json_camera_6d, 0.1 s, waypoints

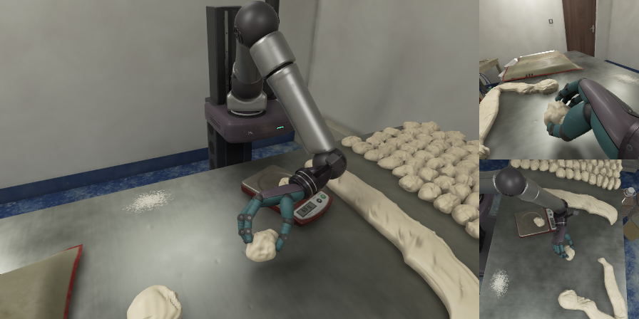R 48 161 576, -25 91 -33, -96 -27 -4, 46, tips 15 16 124, 21 76 125, 4 79 126, -13 74 122, -28 74 109. Camera 1286, 1 -87 -50
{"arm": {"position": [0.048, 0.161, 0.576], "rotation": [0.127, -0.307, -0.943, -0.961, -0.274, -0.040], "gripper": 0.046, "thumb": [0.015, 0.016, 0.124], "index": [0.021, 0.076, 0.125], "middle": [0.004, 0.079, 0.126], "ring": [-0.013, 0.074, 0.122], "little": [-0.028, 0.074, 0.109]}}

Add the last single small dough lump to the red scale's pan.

{"arm": {"position": [0.049, 0.152, 0.575], "rotation": [0.128, -0.307, -0.943, -0.961, -0.273, -0.042], "gripper": 0.028, "thumb": [0.015, 0.021, 0.124], "index": [0.021, 0.074, 0.125], "middle": [0.004, 0.076, 0.125], "ring": [-0.012, 0.071, 0.121], "little": [-0.028, 0.072, 0.109]}}
